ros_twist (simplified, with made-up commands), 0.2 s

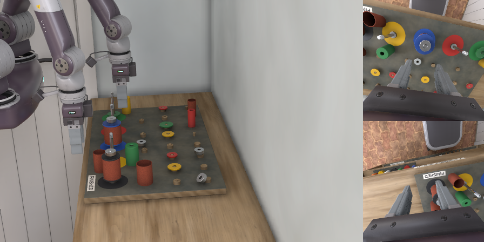R 274 -274 162, 0 1 -100, 0 100 1, 55. L 391 0 171, 0 1 -100, -1 100 1, 53. Base. Camera 428 -1650 798, 8 92 -39, 100 -10 -2

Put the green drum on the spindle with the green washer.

right_twist: {linear: {x: -0.012, y: -0.077, z: 0.000}, angular: {x: 0.00, y: 0.00, z: 0.00}}
right_gripper: {position: 0.055}
left_twist: {linear: {x: 0.049, y: -0.236, z: -0.030}, angular: {x: 0.00, y: 0.00, z: 0.00}}
left_gripper: {position: 0.053}
cmd_vel: {linear: {x: 0.000, y: 0.000}, angular: {z: 0.00}}
